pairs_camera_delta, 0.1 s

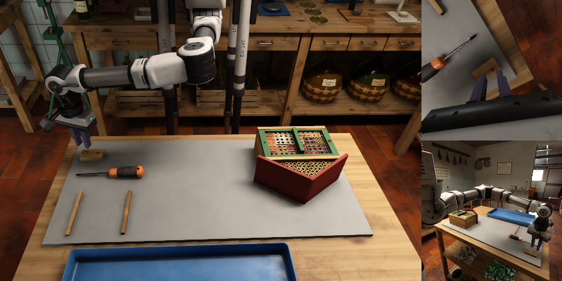R -396 6 991, -1 74 67, -95 -22 22, 22. Base. Camera 754, 2 -74 -67

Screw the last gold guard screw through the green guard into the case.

position x=+0 y=+1 z=+1 rotation rx=-0.2 ry=+0.0 rz=+0.3
